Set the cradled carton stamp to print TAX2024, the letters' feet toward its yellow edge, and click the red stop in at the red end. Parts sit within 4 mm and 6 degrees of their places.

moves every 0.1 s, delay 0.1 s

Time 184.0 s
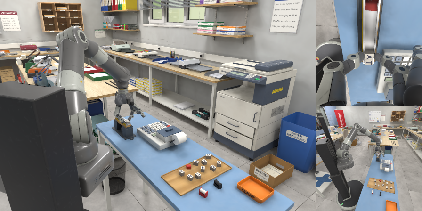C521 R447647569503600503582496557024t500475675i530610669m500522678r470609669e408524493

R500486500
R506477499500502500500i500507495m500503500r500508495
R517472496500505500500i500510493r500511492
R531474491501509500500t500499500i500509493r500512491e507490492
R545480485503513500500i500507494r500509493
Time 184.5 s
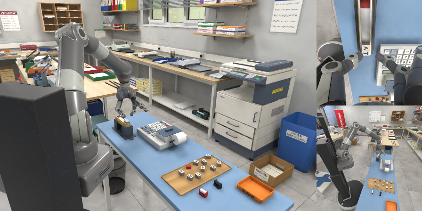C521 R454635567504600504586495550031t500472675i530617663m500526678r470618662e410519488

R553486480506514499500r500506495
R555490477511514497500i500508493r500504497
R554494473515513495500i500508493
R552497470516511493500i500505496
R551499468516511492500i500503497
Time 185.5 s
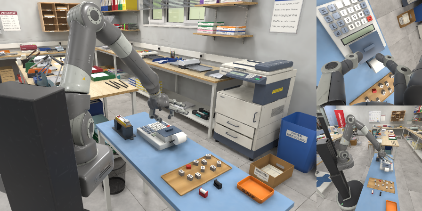C521 R511632534530588536595467500032t500472676i530625657m500526678r470625657e435502465

R541509458498511499500
R539511457497511501500e514506507
R537514456495511505500e513511516
R535516455492511509500e515518525
R533520455490512512500e520524531
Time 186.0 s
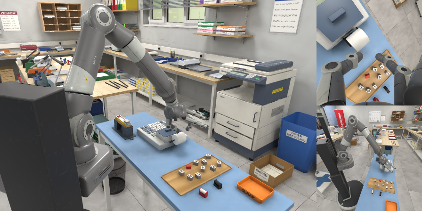C521 R532639509530593523595473483032t500472676i530625657m500526678r470625657e444506470

R530525456489514514500e528531533
R525531460489514515500
R520537467491512515500
R513535477493508512500
R506527489495504507500
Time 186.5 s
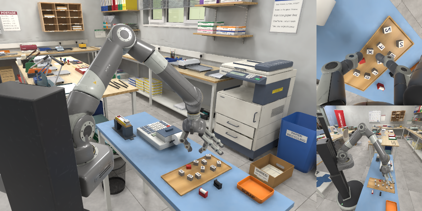C521 R544656489506600501593494464032t500472676i530625657m500526678r470625657e463525485

R501516497498501503500
R500506500499500501500
hold
R500499500
hold
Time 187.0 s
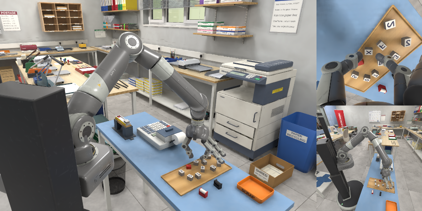C521 R545661489503600498593496464032t500472676i530625657m500526678r470625657e465529487

hold
R500506500
R500512501t500503499i500498502m500494498r500499501
R500513501t500501500i500499500m500498500r500500499
R500511500t500505499i500498501m500493498r500499501
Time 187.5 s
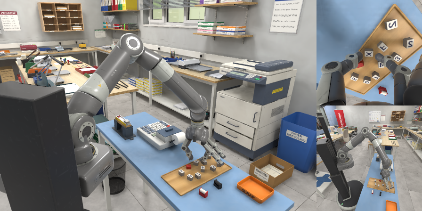C521 R545664489503600498593496464027t500473675i530624657m500523677r470624658e467531488

R500508499t500509498i500495504m500487496r500496504
R500505500t500501500i500503497m500497500r500502498
Rt500508498i500503497m500489497r500500499
Rt500516494i500501499m500476490r500497503
Rt500521491i500497503m500469485r500492506
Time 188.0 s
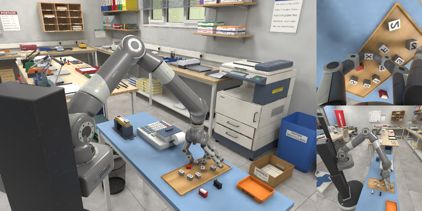C521 R545667489503600499593496464018t500477675i530617664m500518676r470621660e468532488

R499500500t500519492i500495504m500472486
R499492500t500519493i500495503m500473488r500492506
R500482501t500517494i500495503m500475489r500492505
R498470504500499500500i500496502m500476489r500492505
R495463510500496500500t500515495i500493504m500477490r500492505
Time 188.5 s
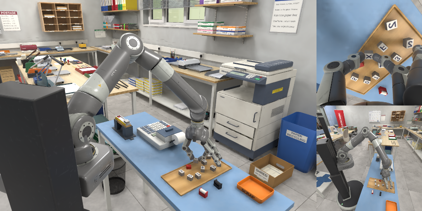C521 R544659489504600499593496464017t500478675i530609669m500518676r470609669e465528487

R490461521501492498500t500514495i500492505m500478491r500492505
R484463533503489496500t500513495i500492505m500480492r500492505
R477468540505488492500t500512496m500481493r500492504
R473474542508488489500i500498501m500482493e461474486
R470479543511488487500t500511496m500483493
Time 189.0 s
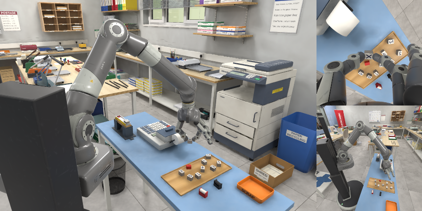C521 R534640507515598509598487482018t500477675i530600675m500518677r470597675e447514480

R468484543512489486500t500510497m500485494r500497501
R466487542512490487500t500509497i500499500m500486495
R464489541512490489500
R462490540510490493500t500508497i500498501m500487495
R461492539506490496500i500497501m500488495
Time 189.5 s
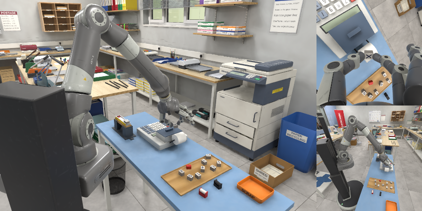C521 R515633531531589534595468497018t500477675i530598675m500518677r470594676e436503467

R459494539503490499500m500488496
R457495538502490500500t500507498m500489496
R456496535501490501500i500498500
R454497533500491502500
R452499531499491502500t500508498m500488496
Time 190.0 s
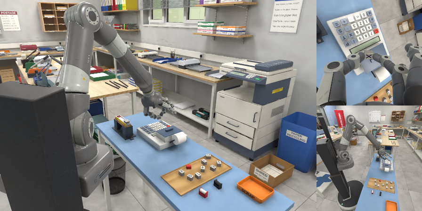C521 R491630552524588542594467514019t500477675i530594676m500518677r470594676e426503468

R452501530496490503500
R451502528491489505500m500489496
R450503527487489505500t500507498m500490496e470518524
R449506524484488505500t500506498m500491497
R449509522482488504500t500505498m500493497
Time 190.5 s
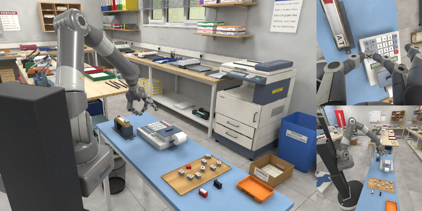C521 R463632566510596528590480538019t500477676i530594676m500519677r470594676e412510478

R453513519482488503500t500504499i500501500m500493498
R457517516483487503500i500502500m500494498r500502499
R472517510488491503500i500503499m500493498r500503499
R487515504493496502500
R496508501t500504499i500503499m500494498r500503499
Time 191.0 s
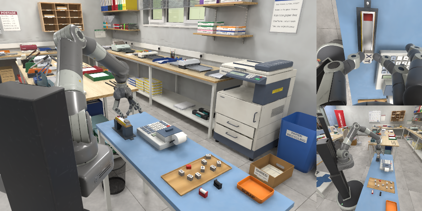C521 R444640573503600503582496557019t500477676i530597675m500519677r470597675e406523492

Rt500503499i500504498r500503498
Ri500504498m500495498r500504498
R501500499i500504498r500505497
Ri500504498r500505497
R501503500499500500500i500504498r500504498
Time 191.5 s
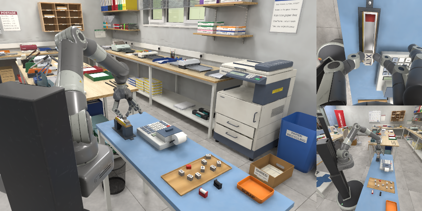C521 R444641573503600503582496557020t500476676i530602673m500519677r470603672e406524492

R501506500499500499500
R501508500i500501499r500501500
R501507499t500504499i500499500m500494498r500498501
R501507499i500498501
R501506500
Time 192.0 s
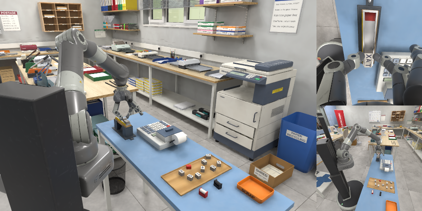C521 R444645573504600502582496557020t500476676i530603672m500519677r470603672e406526494

R500505499
R501504499
hold
hold
R501503498t500504499m500496499
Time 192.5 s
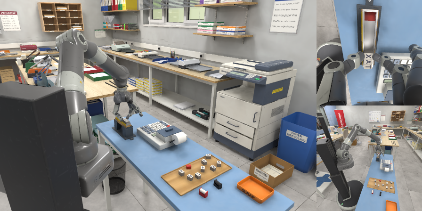C521 R444646573504600502582496557019t500476676i530603672m500518676r470603672e406526494

Rt500501500m500499500
Rt500499500m500501500
R501501499t500498500m500502500
R501493499t500496500m500503500
R502482499m500503500
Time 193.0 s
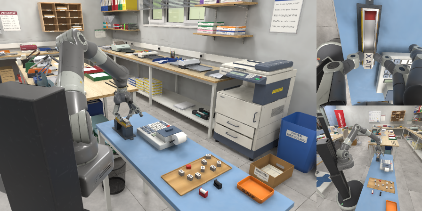C521 R445645572504600502582496557023t500474676i530603672m500520677r470603672e406525494

R511474499500502500500i500504498m500503500r500504498
R523472498500504500500i500513492m500503501r500512492
R539477495502507500500i500516490m500503501r500515490e513491495
R551483491505509499500i500515489m500503501r500514490e516490494
R556489487510509498500i500510492r500510492e518485488
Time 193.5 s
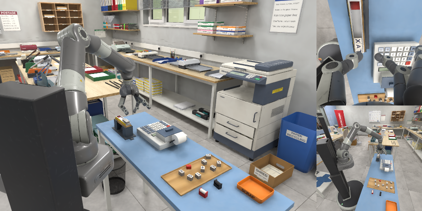C521 R461633570505600505587493548030t500472676i530619662m500525678r470617663e412520490

R557493484515508496500i500505495r500507494
R556495481517508493500
R555497479518508491500i500505496r500503498
R554500477517507491500
R554501475515506491500
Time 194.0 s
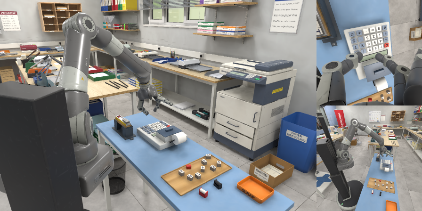C521 R492630560519592533591471529031t500472676i530621660m500526678r470625656e424509478

R553502473510507492500i500504496
R551503471506507493500
R549505470502507495500i500503497
R549506468500507497500i500504496
R548507467499507498500
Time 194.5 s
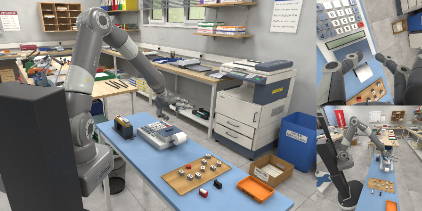C521 R521632544533586538590459514031t500472676i530622660m500526678r470625657e440506472

R546509465498507499500
R544511463497507500500
R542512462495507502500e518512509
R541514461492507506500e517519520
R540517461490507511500e521527525
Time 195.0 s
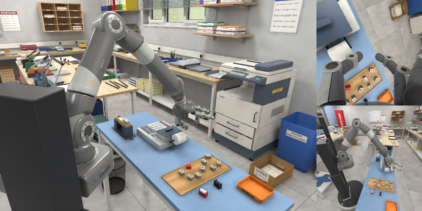C521 R545639523534590526593463506031t500472676i530622660m500526678r470625657e452512476

R538522461489508514500e530534525
R534526461488508515500
R528532466489507515500
R522536473491507514500
R513530484493504510500
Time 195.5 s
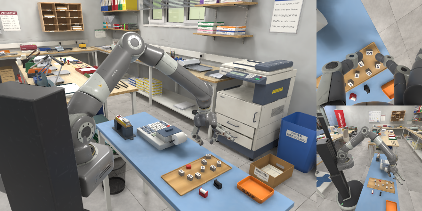C521 R562655504509600504600491497031t500472676i530622660m500526678r470625657e473534486

R505521494496501506500
R500510499
hold
hold
R499499501500500500500
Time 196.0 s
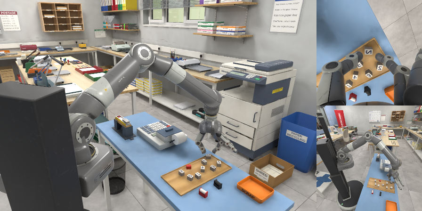C521 R563660502504600500600496496031t500472676i530622660m500526678r470625657e477540487

hold
hold
R500506500
R500513500500499500500
R500514500
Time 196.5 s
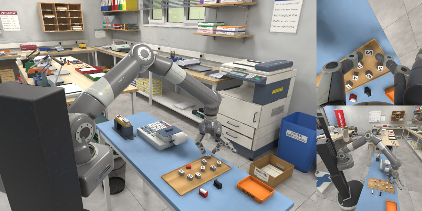C521 R563663502503600500600497496031t500472676i530622660m500526678r470625657e478542488

R500511500
R500507500
R500505500t500505500i500503497m500496500
hold
Rt500505500m500495500
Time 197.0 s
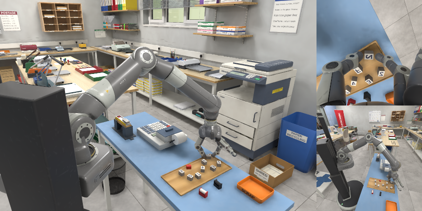C521 R563667502503600500600497497026t500474676i530621660m500523678r470625657e479544488

Rt500506498i500503498m500492498r500499501
R500499499t500512496i500499501m500483494r500495504
R500492500t500513495i500494505m500482493r500491508
R499481501500499500500t500511497i500492506m500485495
R496468506500493500500t500509497i500491507m500487495r500492506
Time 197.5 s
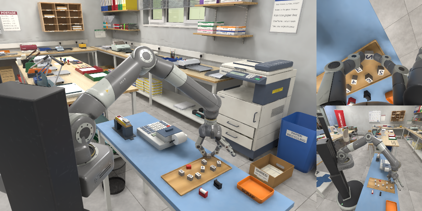C521 R563663502503600500600497497019t500478675i530617664m500520677r470618663e478541488

R493460512500485500500t500507498i500493505m500489497r500492506
R486462521500474498500t500506498i500492505m500490497r500492506
R481468527500466495500t500505498m500492497r500492505
R476474531502463491500t500504499i500494503m500493498r500496502
R472478533505462487500i500495503m500494498r500500499
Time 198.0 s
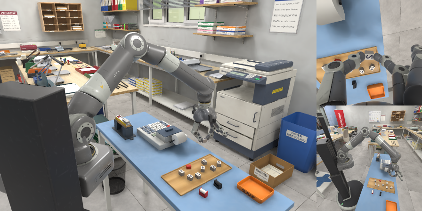C521 R555644514511599505587488547020t500478676i530606671m500520678r470606671e467525482

R468482534506463483500t500504499i500496502r500499501
R466484535506465481500t500504499r500496502
R463486536505467481500i500499500m500495498r500497502
R462488535504468482500t500503499i500502499r500502499
R460490535502468485500i500503498r500501499
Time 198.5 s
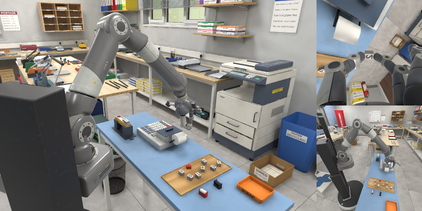C521 R536636534532590530530460587021t500477676i530602673m500521678r470605672e454509469

R459491534498469488500i500503498r500502498
R458492534495470491500t500504498i500501499m500493498r500502498
R455493533494471492500t500505499i500498501r500498501
R454494531494471492500i500495503m500492498r500494503
R453496529494471492500t500506498i500494503m500491497r500492504e487498503
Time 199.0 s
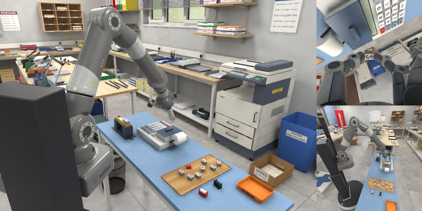C521 R511631553528587541469468590020t500477676i530602672m500520678r470604672e447505466

R452497527494470492500i500494503r500493503
R450498526494470491500t500504498i500497502m500494498r500496502
R450498523495470491500t500503499i500501500m500495498r500501500
R450500521495469491500i500504498r500504498
R451501518493468492500t500504499i500505497m500494498r500505498
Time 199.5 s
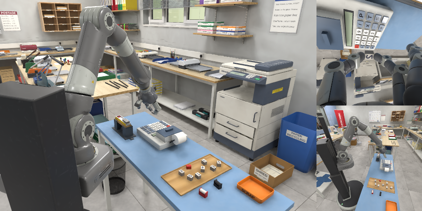C521 R483630566519587545420487558021t500477676i530599674m500521678r470600674e442504468

R451502517491468493500t500505499i500502499m500492498r500501499
R451504516487466494500t500506498i500498501m500491497r500497501
R453505514483465495500i500495502r500495503e499512520
R457507512480463496500i500495502m500492497r500496502
R458509511479461497500t500505499i500498501m500493498r500498501
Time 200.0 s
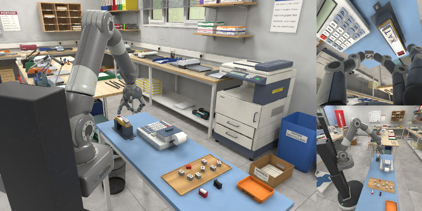C521 R457633574504596526400506495020t500478676i530597675m500520678r470598675e441509476

R463512508480462499500t500504499i500501500r500500499
R468514506482466501500i500502499m500494498r500503499
R478515504487476502500i500503498r500504498
R488515502493487501500t500503499i500504498m500495499r500505498
R495509501497495501500i500506497r500505497
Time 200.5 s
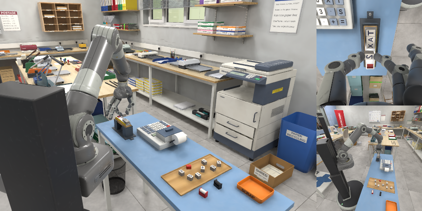C521 R442640577497600499417497444020t500477676i530600673m500521678r470601673e443523491

Ri500506497m500496499r500505497
Rt500502499i500506497r500505497
Ri500506496m500497499r500506497
R500500499t500501500i500507496r500507496
R500504500499500500500i500506496r500506496
